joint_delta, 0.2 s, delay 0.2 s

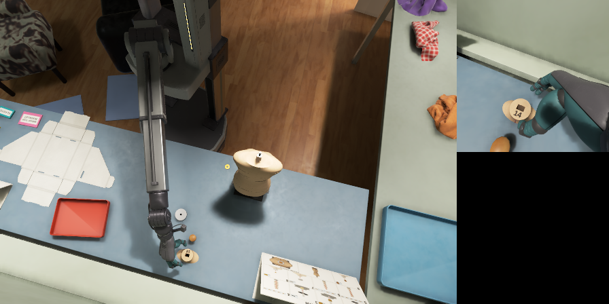R joints -37 78 264 10 -35 23, 710 567 802, -11 40 -91, 96 29 1, 68, tips 15 6 122, 24 89 123, 6 90 123, -9 31 78, -18 32 70. Torso joints 627. Base. Camera 635 755 2178, -29 -18 -94, -52 86 0

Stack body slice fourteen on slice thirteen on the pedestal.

R496486507511514492501t500500500r500500500l501500500 B500500500
